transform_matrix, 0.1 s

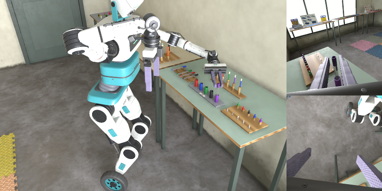R 338 -370 328, 0 0 -100, 0 100 0, 128. L 628 7 122, 20 -95 -24, -98 -21 0, 26. Base. Camera 592 -1340 890, -25 80 -54, 96 27 -4
right matrix: -1.000 0.000 0.000 0.338 0.000 1.000 0.000 -0.370 0.000 0.000 -1.000 0.328; gripper: 0.128
left matrix: 0.050 -0.978 0.200 0.628 -0.237 -0.206 -0.949 0.007 0.970 -0.001 -0.243 0.122; gripper: 0.026
base: 0.000 0.000 0.000

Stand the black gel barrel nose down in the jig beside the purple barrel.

left matrix: 0.056 -0.978 0.203 0.626 -0.240 -0.211 -0.948 0.013 0.969 0.004 -0.247 0.127
